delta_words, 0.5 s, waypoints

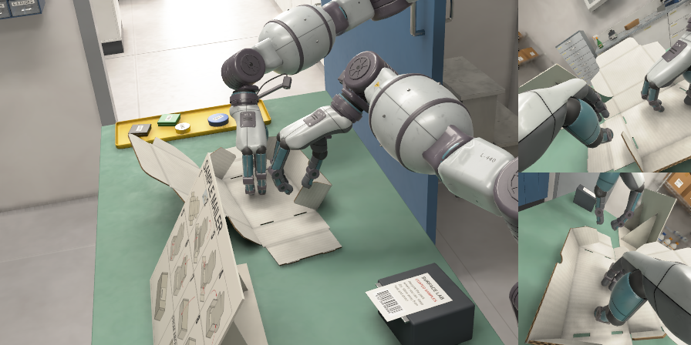R -75 792 1340, -1 100 -1, -4 -1 -100, 50, tips 21 23 153, 30 93 155, 6 93 155. L 9 705 1175, -19 98 1, 92 18 34, 26, tips 21 -35 154, 30 -81 155, 6 -81 154. Base. Camera 1675, -5 50 86, 100 9 0

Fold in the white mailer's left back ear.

R down 16 tipnear 1 open 1t499500501i500500500m500501500 L left 78 down 24 near 91 tipaway 21 cw 2 tipright 3 open 1t500500500i500500500m500500500 B500500500
